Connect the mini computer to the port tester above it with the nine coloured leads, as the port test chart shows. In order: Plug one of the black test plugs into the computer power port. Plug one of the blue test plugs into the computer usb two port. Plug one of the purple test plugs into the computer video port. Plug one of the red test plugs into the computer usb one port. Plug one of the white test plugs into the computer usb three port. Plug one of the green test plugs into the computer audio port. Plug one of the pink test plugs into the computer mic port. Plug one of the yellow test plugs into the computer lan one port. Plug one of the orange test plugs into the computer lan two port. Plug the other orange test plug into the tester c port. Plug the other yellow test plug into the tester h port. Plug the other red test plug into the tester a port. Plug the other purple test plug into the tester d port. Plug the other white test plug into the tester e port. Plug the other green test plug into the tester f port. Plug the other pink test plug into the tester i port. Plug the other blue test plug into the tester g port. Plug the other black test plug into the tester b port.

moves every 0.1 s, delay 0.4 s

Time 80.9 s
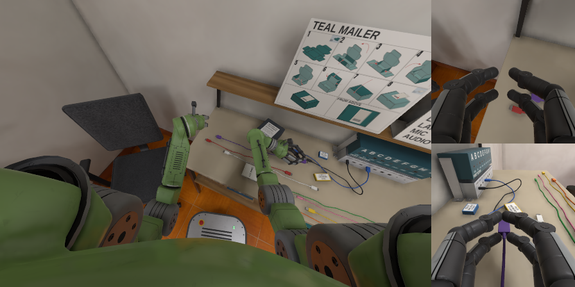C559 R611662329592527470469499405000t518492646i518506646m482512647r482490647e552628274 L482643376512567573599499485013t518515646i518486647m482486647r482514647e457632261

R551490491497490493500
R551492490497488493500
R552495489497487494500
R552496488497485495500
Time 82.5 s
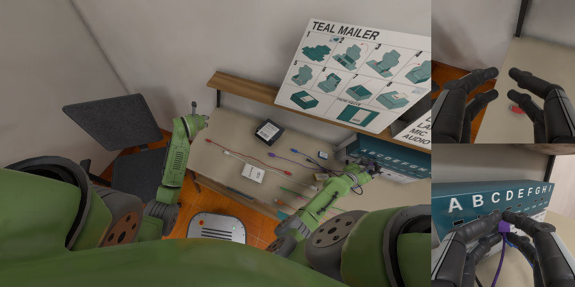C559 R684657317588509546547492412000t518492646i518506646m482512647r482490647e565635248 L481643376512567573599499485013t518515646i518486647m482486647r482514647e456631261

R494503489497482506500
R492503486496483506500
R491503485494484506500
R492503485494486506500
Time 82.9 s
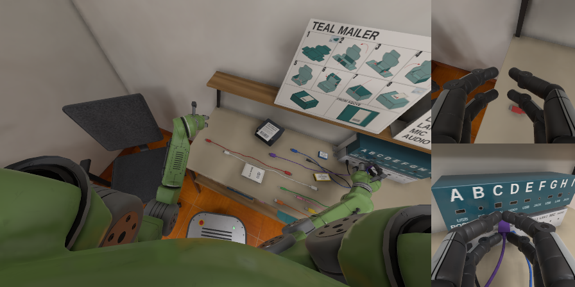C559 R684659315574516565567496426000t518492646i518506646m482512647r482490647e568629246 L481643376512567573599499485013t518515646i518486647m482486647r482514647e456631262

R494508489495489505500
R497513495496492503500
R500517502498495501500
R502517505499497501500
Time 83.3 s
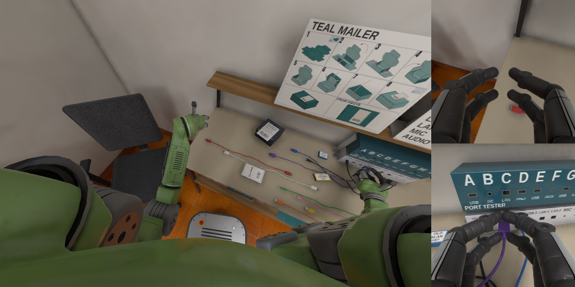C559 R679661309551528581585499447000t518492646i518506646m482512647r482490647e573626244 L481643376512567573599499485013t518515646i518486647m482486647r482514647e456631262

R501510504
hold
hold
hold
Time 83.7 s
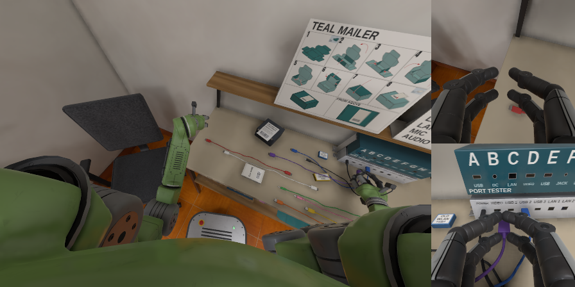C559 R678668308541534585590500457000t518492646i518506646m482512647r482490647e579625244 L481643376512567573599499485013t518515646i518486647m482486647r482514647e456631262

R499499499
hold
hold
R499499500
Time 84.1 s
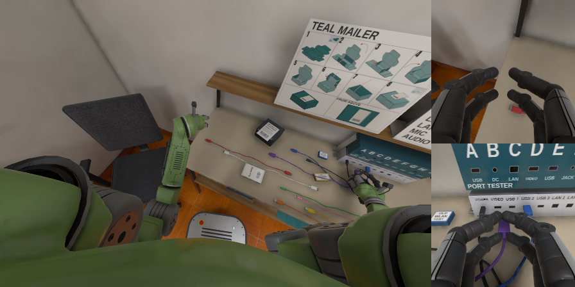C559 R679669309540534585590500457000t518492646i518506646m482512647r482490647e581625244 L481643376512567573599499485013t518515646i518486647m482486647r482514647e456631262

hold
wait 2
R497499509
R496499518
R498498519
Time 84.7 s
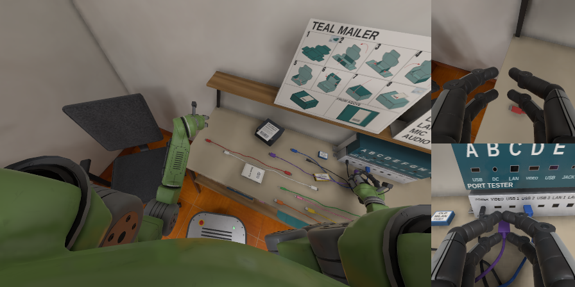C559 R679669309540534585590500457000t518492646i518506646m482512647r482490647e581625244 L481643376512567573599499485013t518515646i518486647m482486647r482514647e456631262

R501498515t500507497i500490495m500485494r500515494
R502499510t500518491i500475485m500469483r500530483
R502499506t500527483i500463472m500457470r500542469
R501499504t500527482i500463471m500456468r500543467
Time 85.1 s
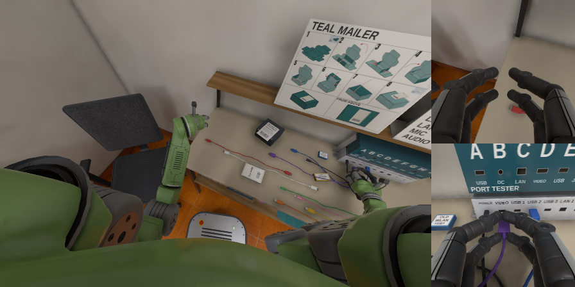C559 R678669314540534585590500457000t518492646i518506646m482512647r482490647e581625245 L481643376512567573599499485013t518515646i518486647m482486647r482514647e456631262

hold
R502498500t500526483i500463472
R504498499
R503499500
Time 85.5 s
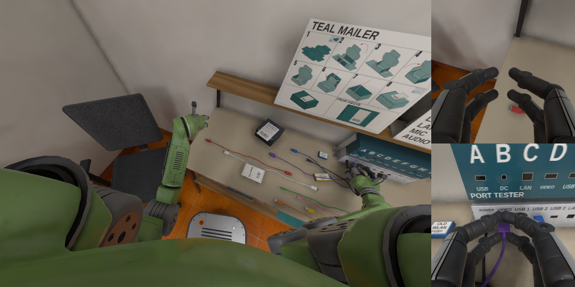C559 R679669319540534585590500457000t518495645i518504645m482512647r482490647e582625247 L481643376512567573599499485013t518515646i518486647m482486647r482514647e456631262

R501499502
R501498505r500544468
R502498507
R504498509
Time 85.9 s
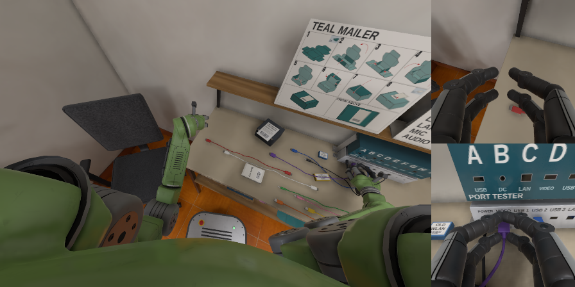C559 R680669319540535585591500457000t518495645i518504645m482512647r482490647e584625248 L481643376512567573599499485013t518515646i518486647m482486647r482514647e457631262

R505498510
R504498509
hold
R500498503
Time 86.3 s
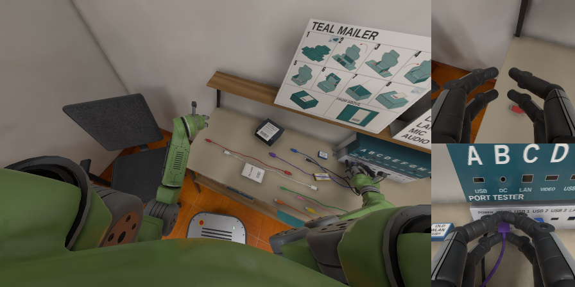C558 R681669321540535585590501457000t518495645i518504645m482512647r482490647e584624249 L482643376512567573599499485013t518515646i518486647m482486647r482514647e457631262

R499499500
hold
hold
hold
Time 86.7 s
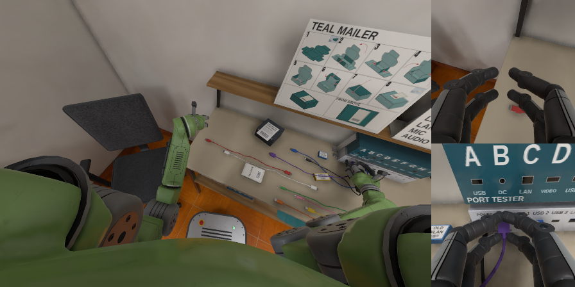C558 R681669322540535585590500457000t518495645i518504645m482512647r482490647e585624249 L481643376512567573599499485013t518515646i518486647m482486647r482514647e457631262

R499499499500500500500
hold
hold
hold
hold
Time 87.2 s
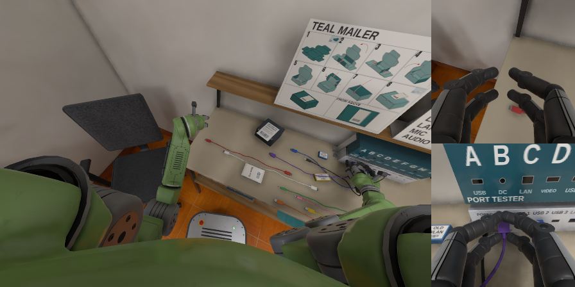C558 R681669321540535585590500457000t518495645i518504645m482512647r482490647e585624249 L481643376512567573599499485013t518515646i518486647m482486647r482514647e456631262

Rt500520488i500470479m500462476r500537475
Rt500506496i500488493m500480490r500518490
Rt500493501i500506500m500498498r500500498
Rt500491502i500510502m500502499r500495499
Rm500503499r500495499
Rr500495500
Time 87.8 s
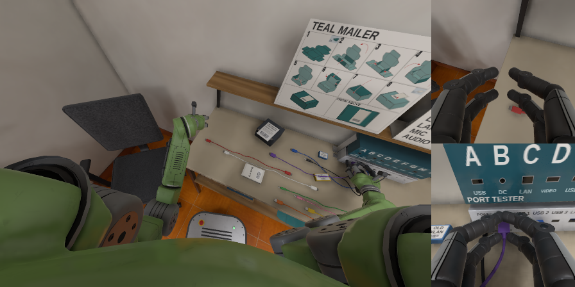C559 R681669321540535585590500457000t518495645i518504645m482512648r482490648e585624248 L481643376512567573599499485013t518515646i518486647m482486647r482514647e456631261

Rr500495500
Ri500501500
hold
Rr500498501
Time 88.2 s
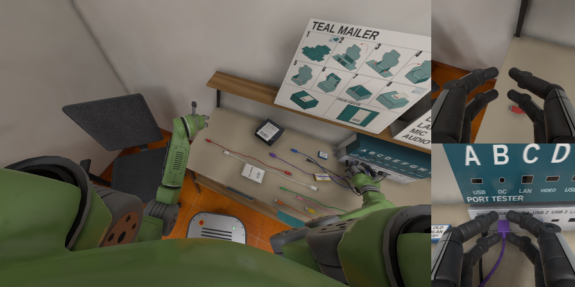C559 R681669321540535585590500457011t518486647i518513647m482514646r482487646e584624248 L481643376512567573599499485013t518515646i518486647m482486647r482514647e456631261

R497495497r500499501
R495489492501500499500
R492480485r500501500
R490472480r500502500
R492473481501502499500r500502500
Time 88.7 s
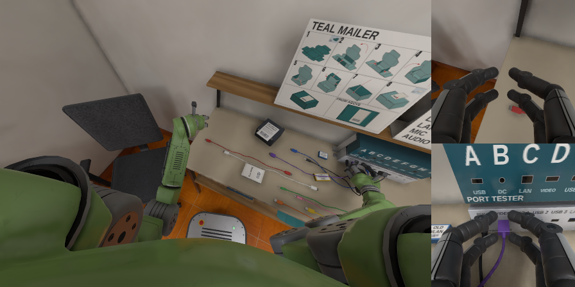C559 R681669321540535585590500457013t518486647i518514647m482515646r482484646e584624248 L481643376512567573599499485013t518515646i518486647m482486647r482514647e456631262

R498478485501504499500m500499500
R507485492502507497500
R515490498503510495500
R519493500503514494500
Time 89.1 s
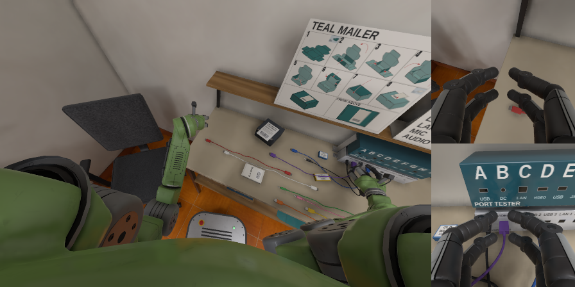C559 R678662315541534585590500457013t518485647i518514647m482515646r482484647e579624245 L481643376512567573599499485013t518515646i518486647m482486647r482514647e456631261

R522491500504516493500
R521492499504517492500
R520492498504518492500
R517492497504518493500
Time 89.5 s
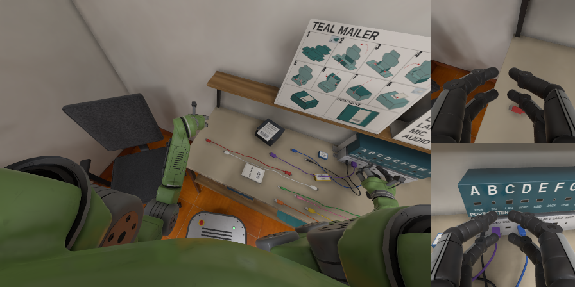C559 R681655311551530581585497448013t518485647i518514647m482514646r482485647e575624244 L481643376512567573599499485013t518515646i518486647m482486647r482514647e457631262

R514492496503518493500
R511492495502519493500
R508493494502519494500
R504493494503519494500
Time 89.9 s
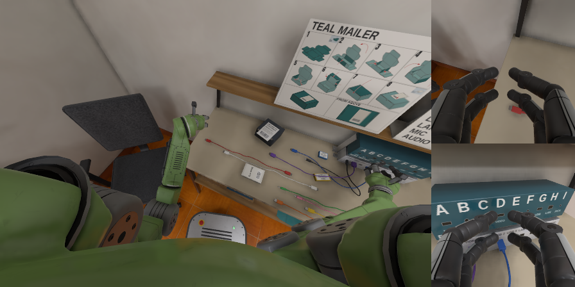C559 R691651311572519567569492428013t518485647i518514647m482514646r482485647e574626246 L481643376512567573599499485013t518515646i518486647m482486647r482514647e456631262

R500493495502519495500
R494494496502519496500
R489494497502519496500
R482496499502519496500
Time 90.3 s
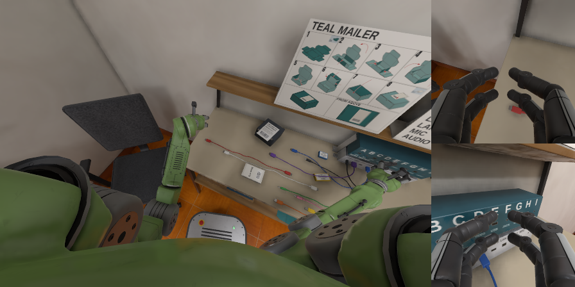C559 R697648308589510546546490412013t518485647i518514647m482514646r482485647e573627249 L481643376512567573599499485013t518515646i518486647m482486647r482514647e456631261

R475496501502519497500
R465498505502519499500
R455499509503519500500
R449501512503517502500
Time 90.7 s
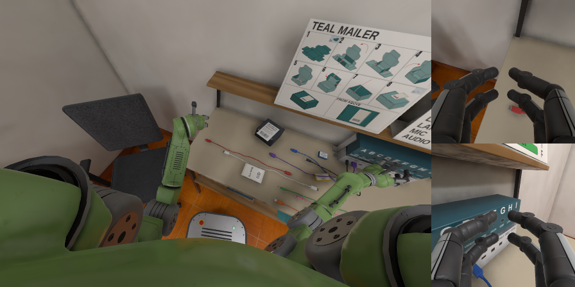C559 R696646306598502519520491402013t518485647i518514647m482514646r482485647e572625253 L481643376512567573599499485013t518515646i518486647m482486647r482514647e456631261

R447502513503514503500
R447503513503512503500
R447504512503510504500
R447505511503508505500
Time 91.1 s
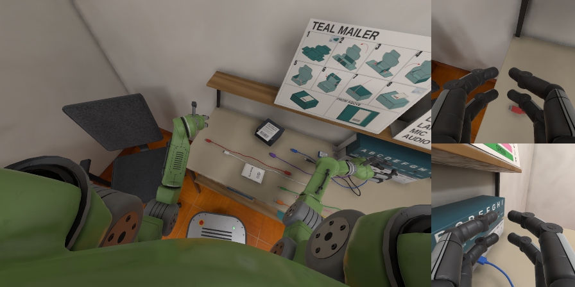C559 R682645307600500492492494401013t518485647i518514647m482514646r482485647e569624258 L481643376512567573599499485013t518515646i518486647m482486647r482514647e456631261

R447505511503506505500
R447505510503505505500
R447505508503505506500
R446506506503504506500
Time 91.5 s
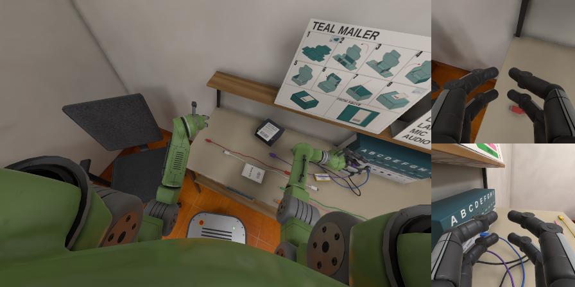C559 R659647312597506475475498403013t518485647i518514647m482514646r482485647e564623262 L481643376512567573599499485013t518515646i518486647m482486647r482514647e457631261

R446507504503504507500
R447507503503503507500
R447507502502502507500
R450506501502502507500
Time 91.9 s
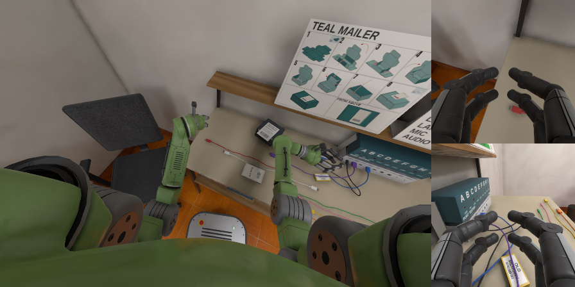C559 R635649317594515468468500405013t518485647i518514647m482514646r482485647e558622264 L481643376512567573599499485013t518515646i518486647m482486647r482514647e457631261

R454506501502502507500
R463505500502502506500
R474503500502502504500
R486502500
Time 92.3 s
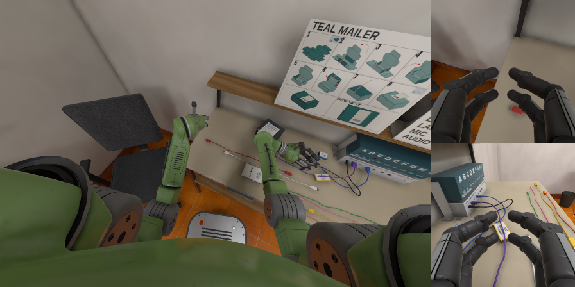C559 R612653319591525466465501406013t518485647i518514647m482514646r482485647e553620265 L481643376512567573599499485013t518515646i518486647m482486647r482514647e457631261

hold
R500499499
hold
hold
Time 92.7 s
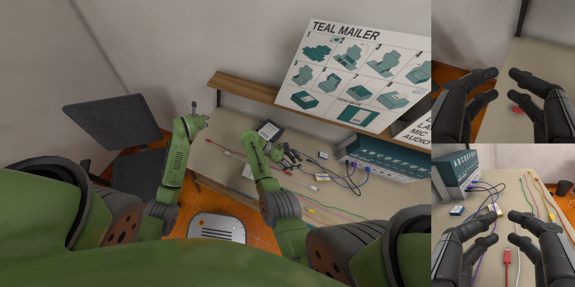C559 R595655319588533465463501407013t518485647i518514647m482514646r482485647e549617266 L482643376512567573599499485013t518515646i518486647m482486647r482514647e457631261

hold
R498512500
R496525502500500501500
R496532503
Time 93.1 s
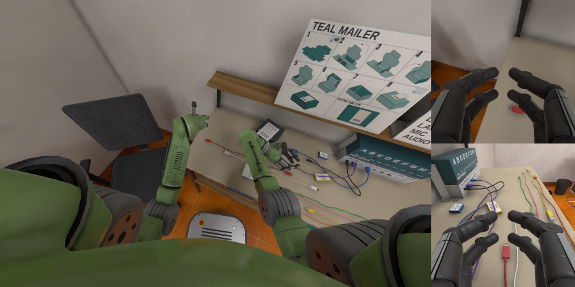C559 R594656319587534465462501407013t518485647i518514647m482514646r482485647e549616267 L481643376512567573599499485013t518515646i518486647m482486647r482514647e457631261

R496534503
R497530501
R498522500500500501500
R499514499
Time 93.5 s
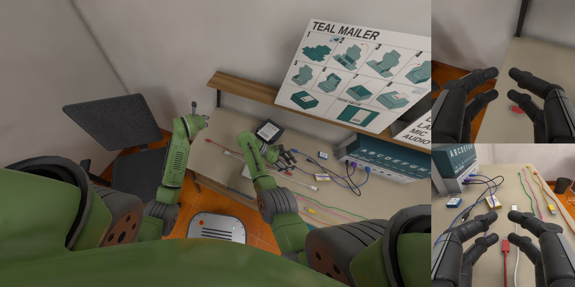C559 R593663320587534464462500407013t518485647i518514647m482514646r482485647e548619269 L481643376512567573599499485013t518515646i518486647m482486647r482514647e457631261

R500508498
R501504497
R503502496
R504501494m500501500
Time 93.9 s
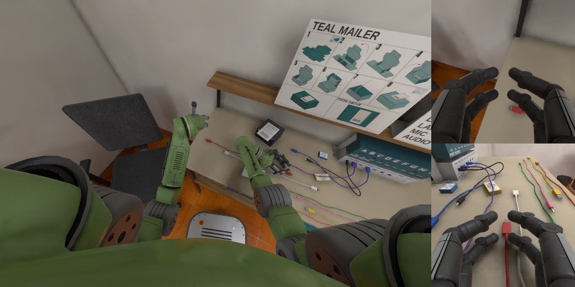C559 R592675321587534464462500408013t518485647i518514647m482514646r482485647e547624272 L481643376512567573599499485013t518515646i518486647m482486647r482514647e457631261

R504501493
R504501495m500501501
hold
Rm500502501
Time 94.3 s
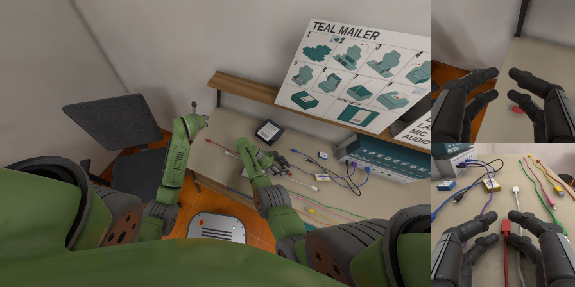C559 R593677320587534464462500408013t518485647i518514647m482514646r482485647e548625272 L482643376512567573599499485013t518515646i518486647m482486647r482514647e457631261

hold
Rt500503500i500497500m500498500r500503500
Rt500506500i500494500m500496500r500505500
Rm500495500
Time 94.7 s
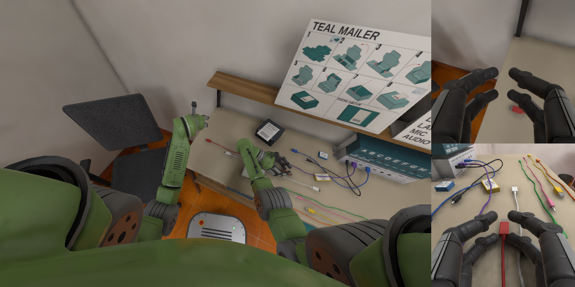C559 R594677319587535464462500407013t518485647i518514647m482514646r482486646e548626270 L482643376512567573599499485013t518515646i518486647m482486647r482514647e457631261

Rt500506500i500494500m500495500r500506500
Rt500506500i500494500m500494500r500506500
R501501498t500506500i500494500m500494500r500506500
Rt500506499i500493499m500493499r500507499
Rt500503498i500496498m500496498r500504498
R501501498t500511495i500484492m500485493r500515493
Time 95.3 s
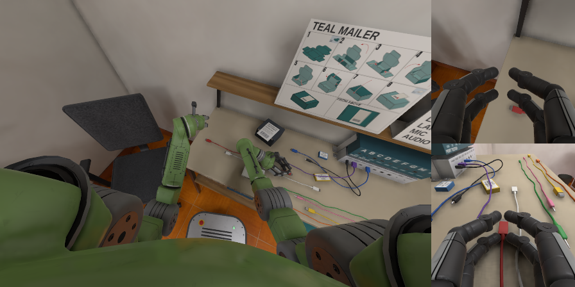C559 R594677319587534464462500407001t518492647i518509647m482512647r482489647e548626271 L482643376512567573599499485013t518515646i518486647m482486647r482514647e457631261

Rt500521488i500470482m500470483r500530483
Rt500530480i500458469m500458470r500542470
Rt500531479i500456466m500456467r500544467
Rr500544466
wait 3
